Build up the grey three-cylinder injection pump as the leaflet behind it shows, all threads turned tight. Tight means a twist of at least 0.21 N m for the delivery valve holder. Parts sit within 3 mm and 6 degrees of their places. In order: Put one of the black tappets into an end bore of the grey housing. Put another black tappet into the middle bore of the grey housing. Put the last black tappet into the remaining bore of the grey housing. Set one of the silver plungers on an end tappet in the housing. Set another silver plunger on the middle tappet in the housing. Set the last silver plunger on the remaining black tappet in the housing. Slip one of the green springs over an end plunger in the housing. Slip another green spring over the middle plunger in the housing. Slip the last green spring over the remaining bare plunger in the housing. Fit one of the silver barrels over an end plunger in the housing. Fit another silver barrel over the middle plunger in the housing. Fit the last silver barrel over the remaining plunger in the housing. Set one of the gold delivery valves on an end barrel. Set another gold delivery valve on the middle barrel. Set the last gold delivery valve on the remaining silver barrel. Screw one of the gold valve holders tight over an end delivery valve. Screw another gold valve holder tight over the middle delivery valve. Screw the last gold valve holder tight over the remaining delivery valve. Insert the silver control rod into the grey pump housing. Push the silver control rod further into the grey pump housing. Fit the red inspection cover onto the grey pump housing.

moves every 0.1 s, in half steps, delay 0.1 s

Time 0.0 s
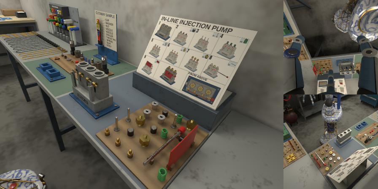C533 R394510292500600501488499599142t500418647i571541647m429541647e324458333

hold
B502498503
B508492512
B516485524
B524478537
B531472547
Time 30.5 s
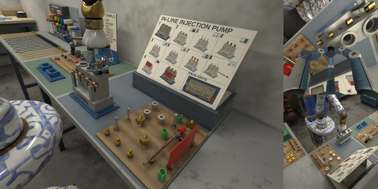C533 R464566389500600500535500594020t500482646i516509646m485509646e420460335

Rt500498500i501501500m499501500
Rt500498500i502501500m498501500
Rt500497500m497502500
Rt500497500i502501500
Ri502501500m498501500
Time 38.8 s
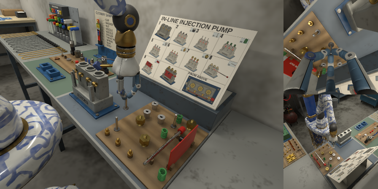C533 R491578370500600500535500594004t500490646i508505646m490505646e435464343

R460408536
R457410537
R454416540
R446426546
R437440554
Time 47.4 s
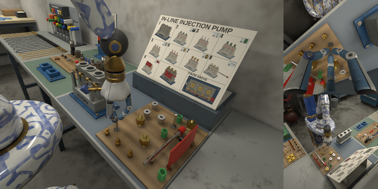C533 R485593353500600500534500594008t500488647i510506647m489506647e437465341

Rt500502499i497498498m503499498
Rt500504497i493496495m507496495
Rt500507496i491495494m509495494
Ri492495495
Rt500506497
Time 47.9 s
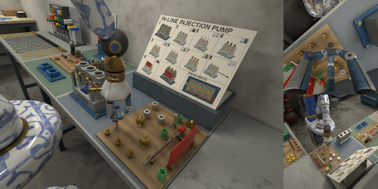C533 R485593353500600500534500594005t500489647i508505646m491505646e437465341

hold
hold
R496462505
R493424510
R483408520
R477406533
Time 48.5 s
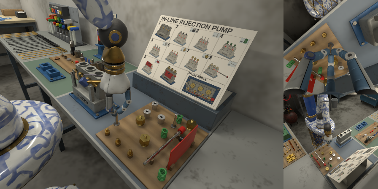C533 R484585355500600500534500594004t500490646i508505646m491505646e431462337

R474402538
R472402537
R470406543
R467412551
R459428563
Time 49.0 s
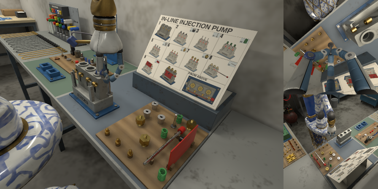C533 R477559365500600500534500594004t500490646i508505646m491505646e417458323

R450446574
R445466583
R442486587m507495496
R440500590
R444510585
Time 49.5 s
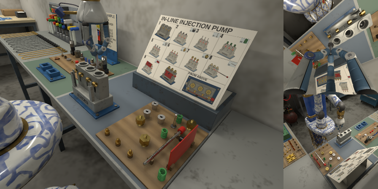C533 R463546385500600499534500594004t500490646i508505646m491505646e415458324

R459520563
R476526537
R488518517
hold
R500500500
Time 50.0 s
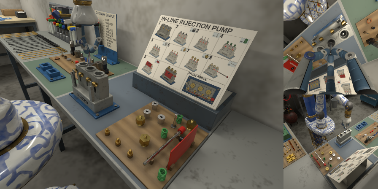C533 R453551400500600499534501594004t500489647i508505646m491505646e417459333

hold
hold
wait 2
R500514500
R500530500
R499536502
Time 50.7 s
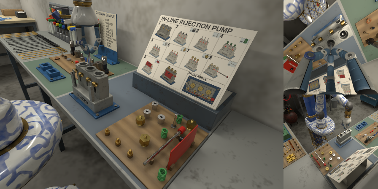C533 R453552400500600500534500594004t500489647i508505646m491505646e417459333

R500534500
R500532500
R500534500
R500532500
R500528500
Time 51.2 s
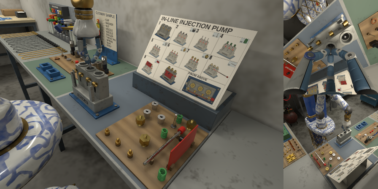C533 R453562400500600500534500594004t500489647i508505646m491505646e419460337

R500518500
hold
hold
hold
Rt500503498i496498498m504497498
Rt500500501i499500500m501500500
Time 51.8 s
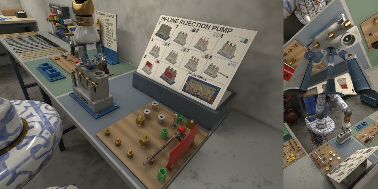C533 R453566400500600500534500594004t500489647i508505646m491505646e419460339

Rt500499500i501500500m499501500
Rt500499500i501501500m499501500
Rt500498499i502501499m498501499
Rt500497499i502501499m498501499
Rt500497500i504502500m497502500
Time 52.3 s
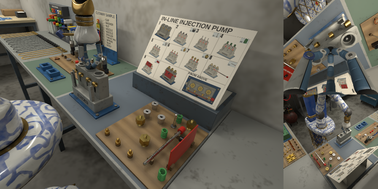C533 R453566400500600500534500594009t500487647i510506646m489506647e419460339

hold
hold
hold
hold
hold
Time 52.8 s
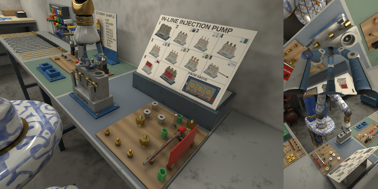C533 R453566400500600500534500594015t500484647i514508646m486508647e419460339

hold
R520488489500502500500t500498500i502501500m498501500
R544478478
R569484467500502500500t500498500
R583496461
R588502460500502500500
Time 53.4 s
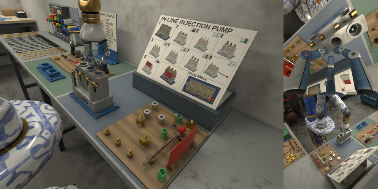C533 R462563396500600500535500594019t500483647i515509647m485509647e421460337

R588504460501504498500
R586512458
R586518458
R586522460498502499500
R583528461498504499500e544522528
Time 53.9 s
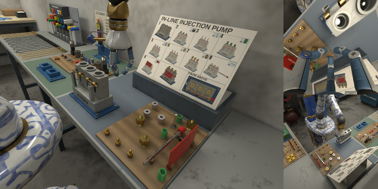C533 R486565385500600501537500593020t500482647i516509647m484509647e430463341

R583532463
R581534462501502498500
R584534459
R581534460501504498500
R581534462
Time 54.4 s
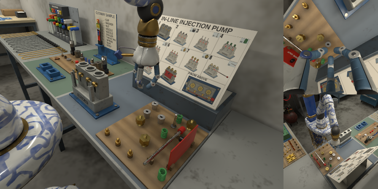C533 R510574374499600500539500592020t500482647i516509647m484509647e445470348

R583536463501502498500
R581536460501502498500
R576532463
R563526472499502497500
R544518480
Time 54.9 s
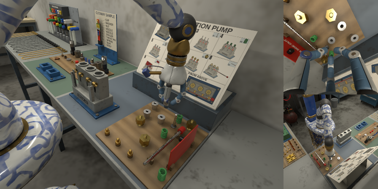C533 R532584364499600500542500591020t500482647i516509647m484509647e463482348

R524510491501502498500
R509504497
hold
R500498500
hold
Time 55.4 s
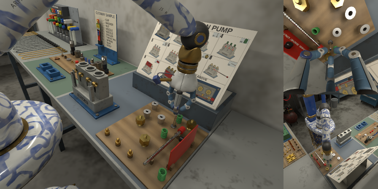C533 R539587361500600500543500590020t500482647i516509647m484509647e467486348

hold
hold
R500512500
R503526499
R503528499
R501524498
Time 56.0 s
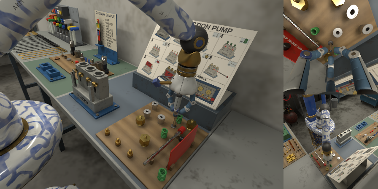C533 R539590361500600500543500590020t500482647i516509647m484509647e468487348

R500514500
R500504500
hold
Rt500503500i498499500m503499500
Rt500505500i496498500m504498500
Rt500505500i496498500m504497500
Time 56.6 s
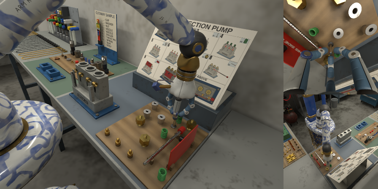C533 R539593361500600500543500590017t500484647i515508647m486508647e470489348

Rt500505500i495498500m505497500
Rt500505500i495498500m505497500
Rt500505500i495497500m505497500
Rt500501499i499499499m502499499
Rt500504497i495497496m506497496
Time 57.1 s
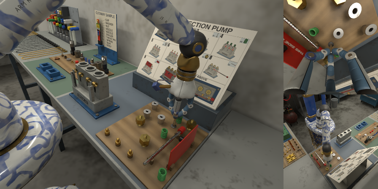C533 R539593361500600500543500590006t500490648i510506648m490505648e469489348

Rt500507496i491495494m509495494
hold
Ri492495496
hold
hold
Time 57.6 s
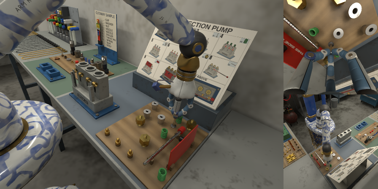C533 R539593361500600500543500590005t500490646i509506646m491505646e469489348

R496466501
R489432503
R467422511
R447426521
R433434527
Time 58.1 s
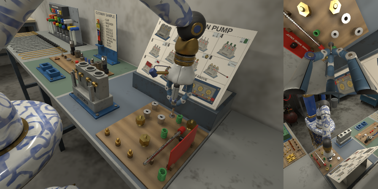C533 R534579362501600500543499590005t500490646i509506646m491505646e463482347

R426440529
R422442530
R422442530
R422444528
R422444530
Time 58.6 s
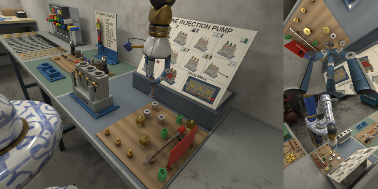C533 R513563370501600500543499590005t500490646i509506646m491505646e445469344

R421444532
R419446531
R417454533
R414462534
R410472535
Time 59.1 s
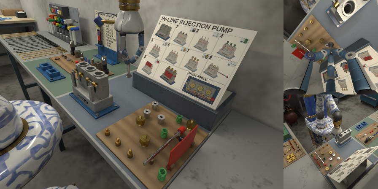C533 R491549379501600500543499590005t500490646i509506646m491505646e428461336

R409484537
R409498537
R416510535
R440520525
R466524515
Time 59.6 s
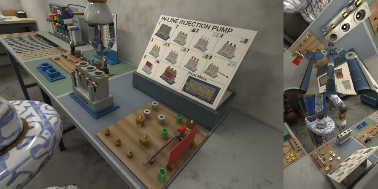C533 R467547388501600500543500590005t500490646i509506646m491505646e418458328

R486518506
hold
R498500499
R500500500
R500500500
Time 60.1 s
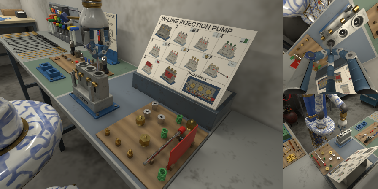C533 R464551389500600500543500590005t500490646i509506646m491505646e417458328

hold
hold
R500514500
R501530503
R501536503
R500534500
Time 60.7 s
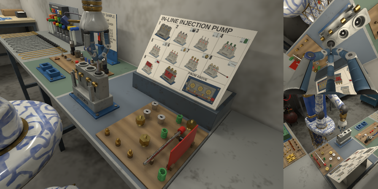C533 R464554389500600500543500590005t500490646i509506646m491505646e418458330

R500532500
R502532501
R500534500
R500528500m507495496
R500516500
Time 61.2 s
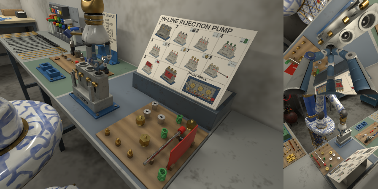C533 R464564389500600500543500590005t500490646i509506646m491505646e420459334

hold
hold
hold
Rt500503498i496497498m504498498
Rt500501500i499500500m501500500
Rt500499500i501501500m499500500
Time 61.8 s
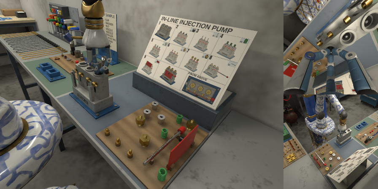C533 R464566389500600500543500590005t500490647i509506646m491505647e421460335

Rt500498500i501501500m499501500
Rt500498499i502501499m498501499
Rt500497500i502501500m498501500
Rt500497500i503501500m497502500
Rt500497500
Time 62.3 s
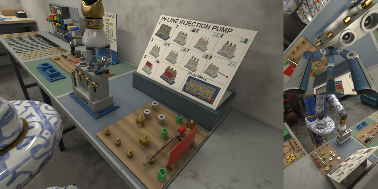C533 R464566389500600500543500590010t500487646i511507646m489506646e421460335

hold
hold
hold
hold
hold
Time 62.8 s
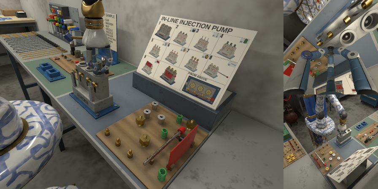C533 R464566389500600500543500590015t500484646i514508647m487508647e421460335

hold
hold
R509470486
R520444469t500497500i503502500m497502500
R539458443t500492500i508505500m492505500
